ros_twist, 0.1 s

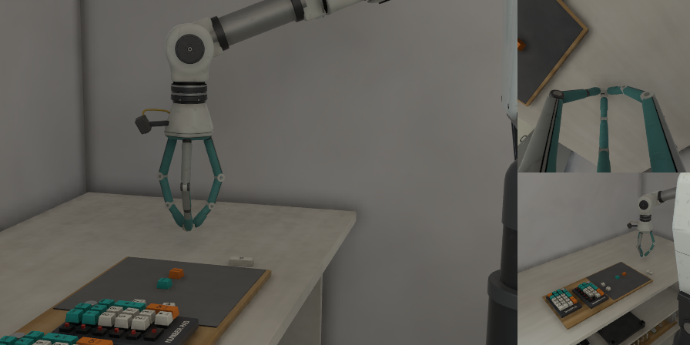R 521 -403 46, 1 0 -100, 18 -98 0, 14, tips 0 -14 199, 12 7 199, -10 6 198. Base. Camera 138 891 399, 20 -96 -20, -98 -20 1

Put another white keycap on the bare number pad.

twist: {linear: {x: -0.033, y: 0.243, z: 0.009}, angular: {x: -0.11, y: 0.07, z: -1.33}}
gripper: {position: 0.000}
thumb: {thumb_x: 0.000, thumb_y: 0.000, thumb_z: 0.000}
index: {index_x: 0.000, index_y: 0.000, index_z: 0.000}
middle: {middle_x: 0.000, middle_y: 0.000, middle_z: 0.000}
cmd_vel: {linear: {x: 0.000, y: 0.000}, angular: {z: 0.00}}
